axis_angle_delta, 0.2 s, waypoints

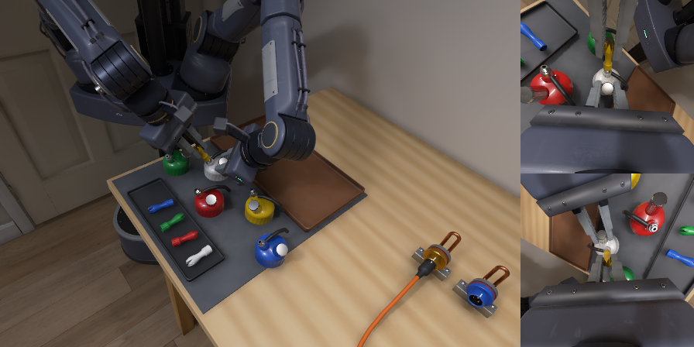R 458 199 83, -22 45 -87, 79 -43 -43, 14. L 460 254 50, -47 -51 -72, -88 31 36, 21. Camera 986 299 545, -71 5 -70, -1 100 8

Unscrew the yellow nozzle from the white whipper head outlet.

right position: 0.0 0.0 0.0; rotation: 0.22 -0.44 0.87 45.6; gripper: 0.0
left position: 0.0 -0.1 -0.1; rotation: -0.32 -0.23 0.92 0.6; gripper: 0.0
